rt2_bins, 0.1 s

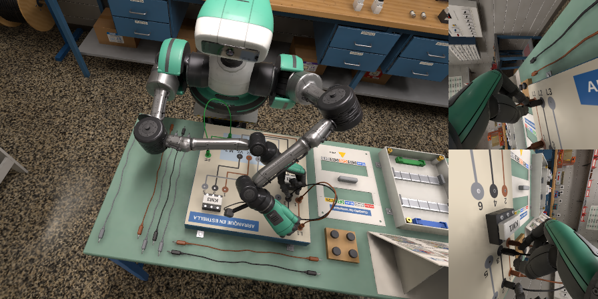R 432 263 94, 63 31 -71, -44 90 -1, 9, tips 15 30 124, 15 64 126, 6 43 74, -10 40 66, -21 39 60. L 534 256 86, -36 61 -70, -86 -51 -1, 0, tips 9 -40 124, 16 -54 126, 6 -45 63, -10 -42 56, -22 -42 51. Base. Camera 817 21 875, -55 0 -83, -12 99 7

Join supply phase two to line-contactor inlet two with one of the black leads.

0 128 128 128 128 128 128 251 128 128 128 128 127 128 128 128 128 128 128 128 128 128 128 127 128 125 128 128 128 255 128 128 128 128 128 128 128 128 128 128 128 128 128 128 128 128 128 128
